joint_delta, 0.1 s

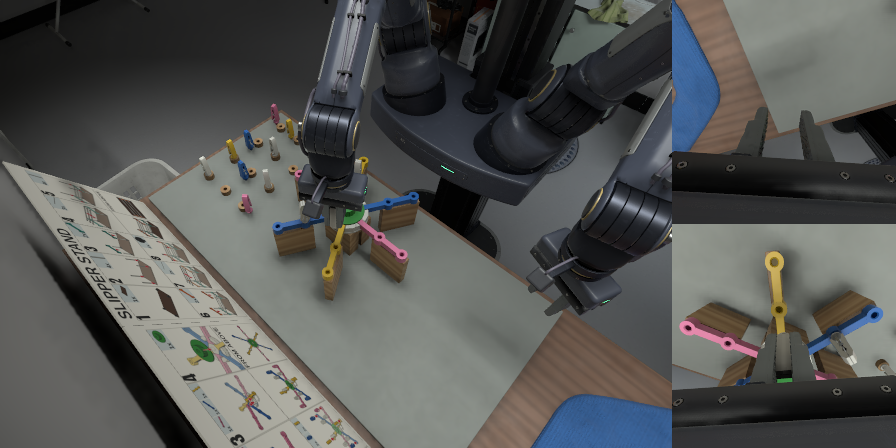R joints -38 52 -16 75 -6 63 -1, 516 17 193, 0 0 -100, 50 -87 0, 12. L joints 15 14 -6 105 -21 56 -34, 395 379 209, 0 0 -100, -40 -92 0, 32. Torso joints 534. Base. Camera 814 332 817, -39 -41 -83, -70 71 -2

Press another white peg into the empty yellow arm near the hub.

R509538505470506488506488 L500499500501500500500500 B500500500
